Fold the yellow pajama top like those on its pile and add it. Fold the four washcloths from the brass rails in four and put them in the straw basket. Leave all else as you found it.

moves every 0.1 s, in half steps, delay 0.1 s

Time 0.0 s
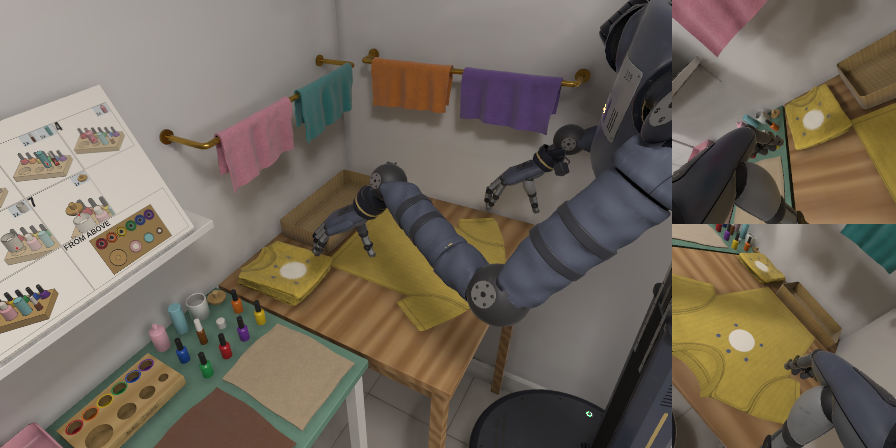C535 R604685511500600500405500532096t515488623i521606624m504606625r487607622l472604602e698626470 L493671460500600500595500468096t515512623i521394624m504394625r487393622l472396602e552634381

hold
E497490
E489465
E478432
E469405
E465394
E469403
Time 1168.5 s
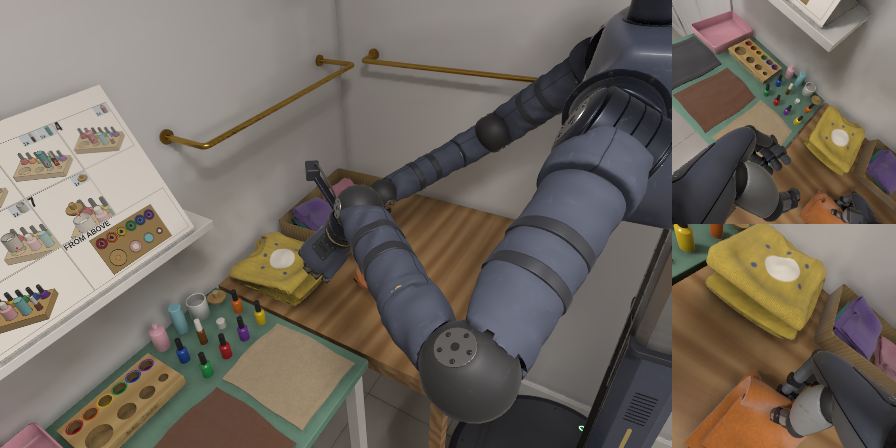C535 R506708492523596483422529556005t514530625i521549625m504551627r488547622l472549610e587631514 L486644429515563576580447528030t515476624i521430625m504430625r488431622l472428610e525601323

hold
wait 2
R500498500 L500502500
Re497502507 L500508500e499504498
Re496506509 L500514500e499510498
Re499514510 L500518500e499518498
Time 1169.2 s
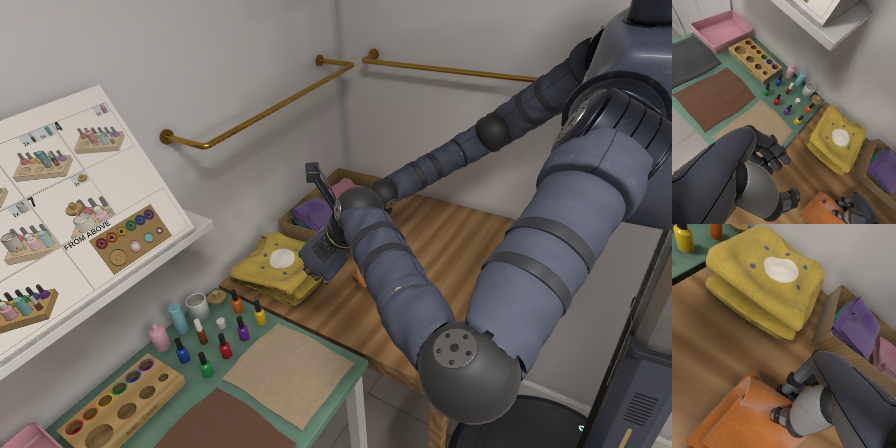C535 R506707492523596484422528556005t514530625i521549625m504551627r488547622l472549610e587632515 L486645429515563576580447528030t515476624i521430625m504430625r488431622l472428610e524601323

Re499518510 L500522500e500524500
R500498500e500522512 L501528502e500530500
Re500524512 L501532502e500532500
Re500526514 L500536500e500536500
Re500528514 L500538500e502540499
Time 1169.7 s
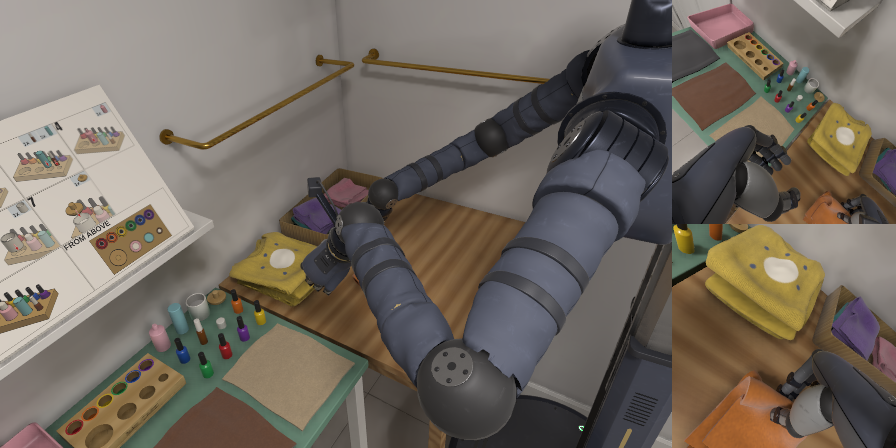C535 R506707492523596484422528556005t514530625i521549625m504551627r488547622l472549610e587637518 L486653429515563576580447528030t515476624i521430625m504430625r488431622l472428610e524608323

Re499530513 L500540500e502540499
Re499528513 L500542500e500540500
Re496528512 L500544500e502540499
Re498528511 L502544499e502542499
Re496528509 L502544499e502542499
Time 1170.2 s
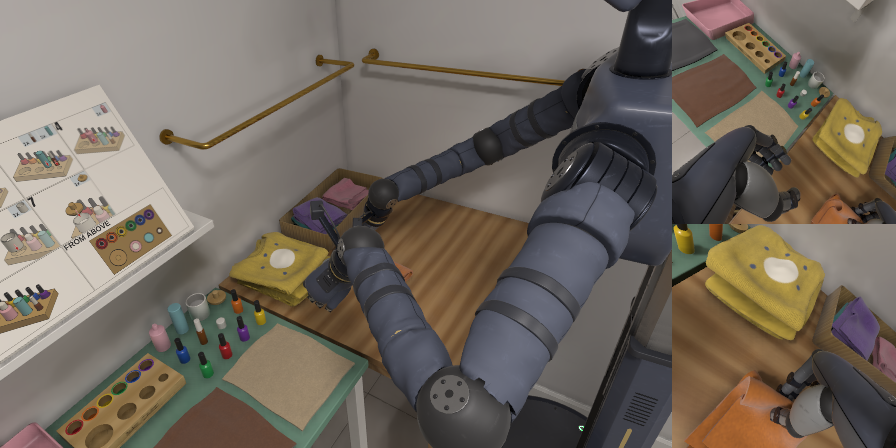C535 R506707492523596484422528556005t514530625i521549625m504551627r488547622l472549610e587644522 L486664429515563576580447527030t515476624i521430625m504430625r488431622l472428610e524619323

Re495528510 L500542500e500540500
Re495528510 L500540500e500540500
Re495528510 L500538500e500540500
Re494528509 L500534500e500538500
R500500500e494528509 L500530500e497536499
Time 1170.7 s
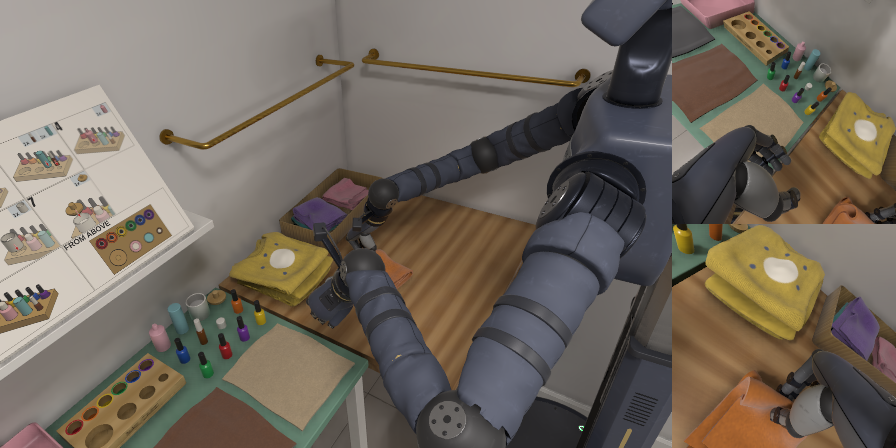C535 R506707492522596484422528556005t514530625i521549625m504551627r488547622l472549610e586652524 L486674429515563576580447528030t515476624i521430625m504430625r488431622l472428610e525630323

Re494522506 L500524500e499530498
Re495516503 L501520502e500524500
R500500500 L501516502e500516500
L500512500e500510500
R500502500
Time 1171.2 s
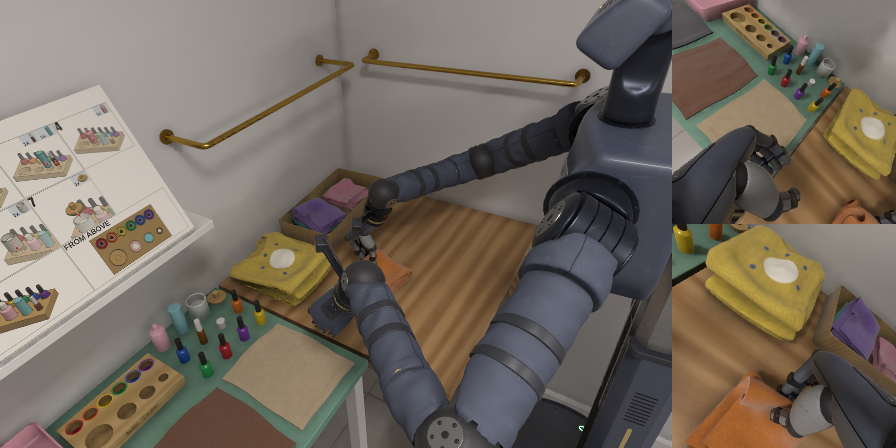C535 R506707492523596484422528556005t514530625i521549625m504551627r488547622l472549610e585657526 L486681429515563576580447528030t515476624i521430625m504430625r488431622l472428610e524637323

L500502500
hold
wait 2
Re503510493
Re508532476
Re514550458
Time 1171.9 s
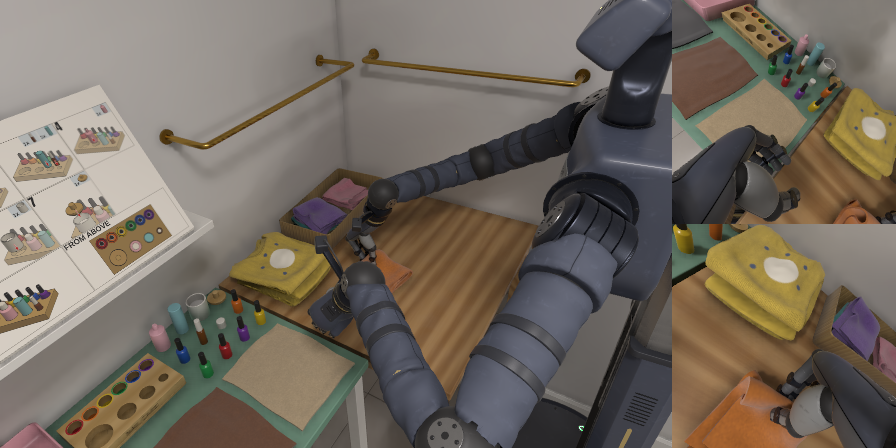C535 R506707492523596484422528556005t514530625i521549625m504551627r488547622l472549610e585658526 L486681429515563576580447528030t515476624i521430625m504430625r488431622l472428610e524638323

Re515554448
Re514552444
R500500500e512548440
Re509544435
Re508538431
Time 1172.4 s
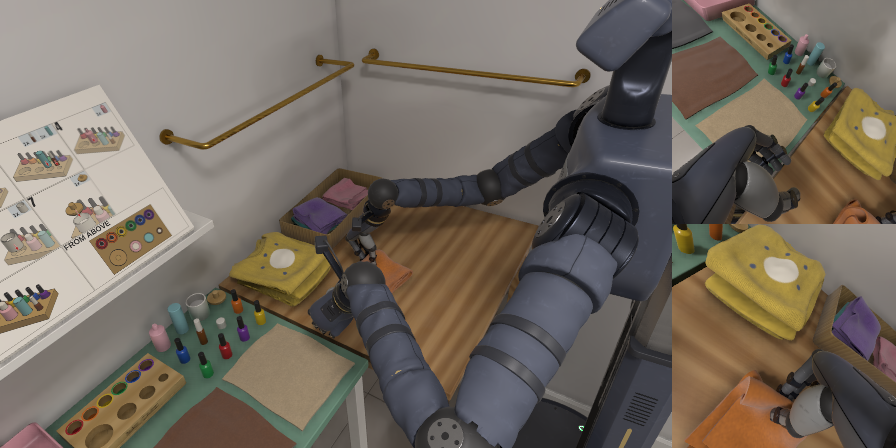C535 R506707492523596483422528556005t514530625i521549625m504551627r488547622l472549610e589671512 L486681429515563576580447528030t515476624i521430625m504430625r488431622l472428610e524638323

Re506532427
Re505528426
R502502499e502518444
hold
hold
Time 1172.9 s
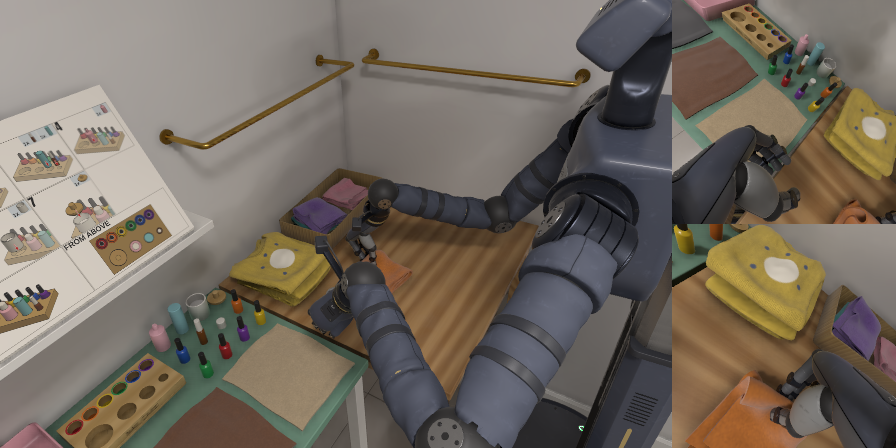C535 R506707492523596483422528556005t514530625i521549625m504551627r488547622l472549610e590679495 L486681429515563576580447528030t515476624i521430625m504430625r488431622l472428610e524638323

hold
R500498507503504501500
R501498513504508502500e502498515
R503498519502512503500e507498522
R504498526503516505500e508498523
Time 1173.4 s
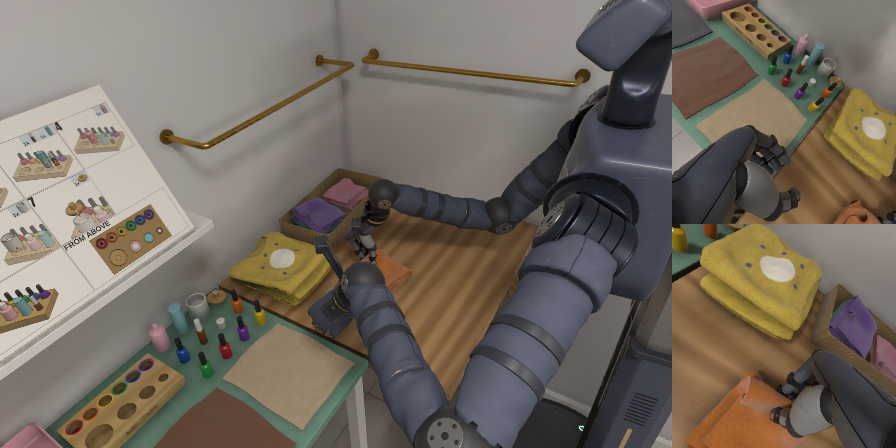C535 R506707493522596484424527559005t514530625i521549625m504551627r488547622l472549610e591679495 L486681429515563576580447528030t515476624i521430625m504430625r488431622l472428610e524638323

R506500532505518504500e509498530
R507500533505520504500e511494536
R509500537505520504500e511492540
R509498537505516504500e512490542
R510498539504512502500e512488545
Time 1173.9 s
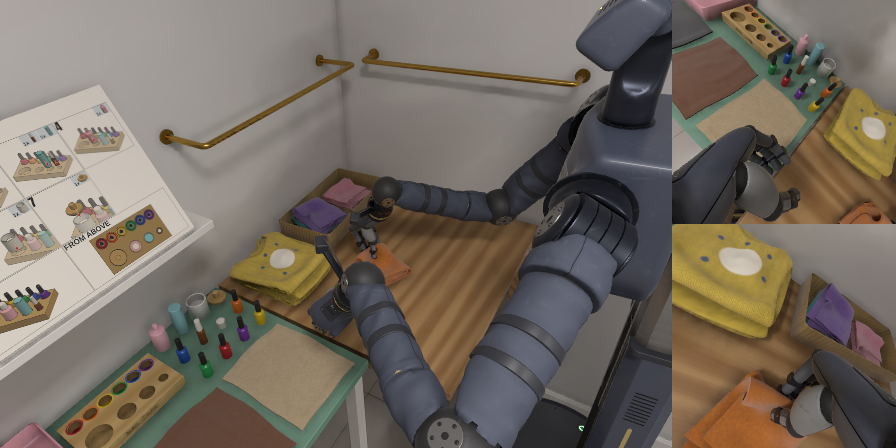C535 R507707501515598485433521572005t513530625i521549625m504551627r488547622l472549610e593678504 L486681429515563576580447528030t515476624i521430625m504430625r488431622l472428610e524638323

R511498540504508502500e512486545
R514500541506508501500e515486543
R515500543504508500500e515490535
R516500544503508501500
R516498544503506501500
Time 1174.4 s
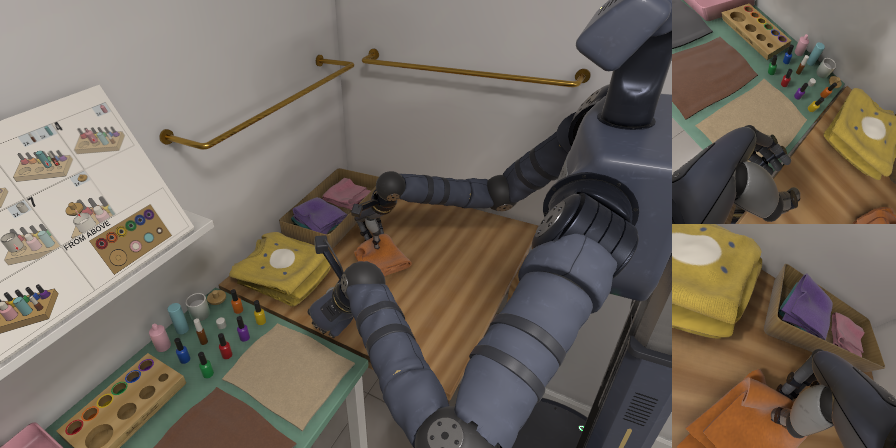C535 R510707512512599488440517578005t512530625i521549625m504552627r488548622l472549610e597675515 L486681429515563576580447528030t515476624i521430625m504430625r488431622l472428610e524638323

R516498544506506501500
R517500541506506501500
R517500541504506500500
R515500543504504500500
R513500544504502500500
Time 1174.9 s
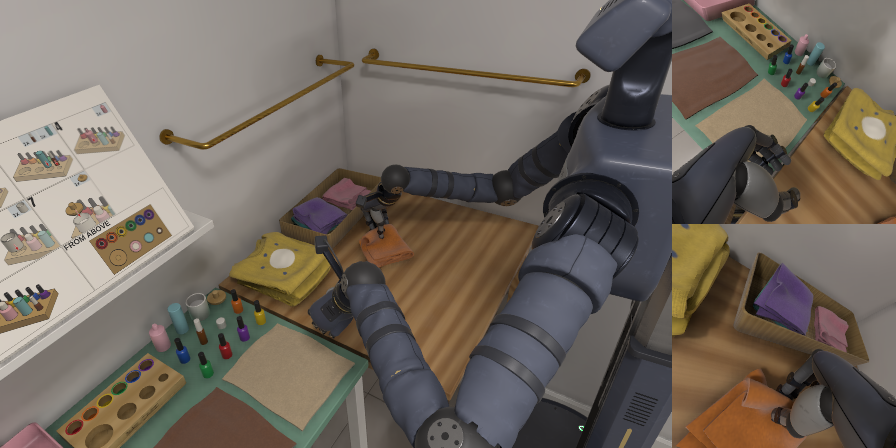C535 R514707524511599491444514582005t512530625i521549625m504552627r488548622l472549610e601674519 L486681429515563576580447528030t515476624i521430625m504430625r488431622l472428610e524638323

R515500543504500500500
R515500543506500501500
R514500541
R514498536503500501500
R511500533504500500500
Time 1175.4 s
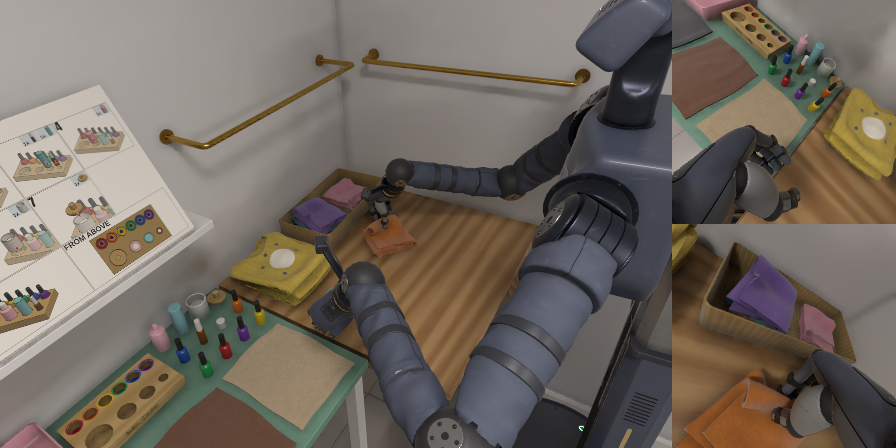C535 R518707535510599495445510583005t512530625i521549625m504552627r488548622l472549610e606673524 L486681429515563576580447528030t515476624i521430625m504430625r488431622l472428610e524638323

R510500527
R507500519
R504500510
hold
hold
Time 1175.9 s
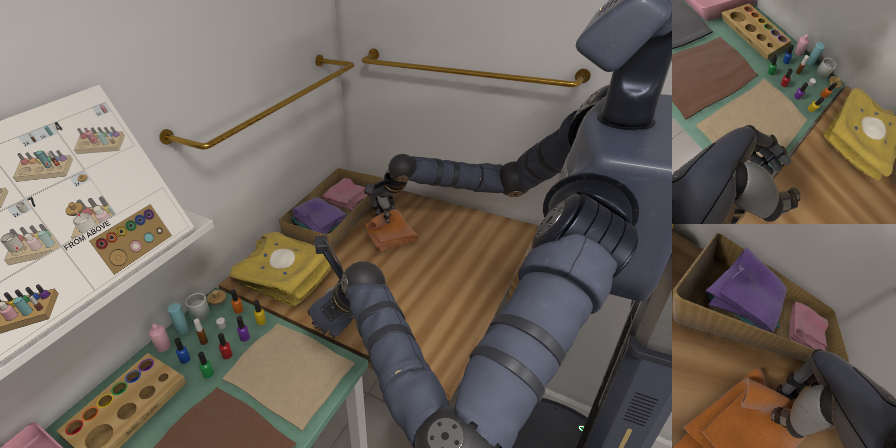C535 R520707541510599497445509583005t512530625i521549625m504552627r488548622l472549610e608673526 L486681429515563576580447528030t515476624i521430625m504430625r488431622l472428610e524638323

hold
R500498500e499504491
Re494520468
Re489534445
Re487538435
Re483532432
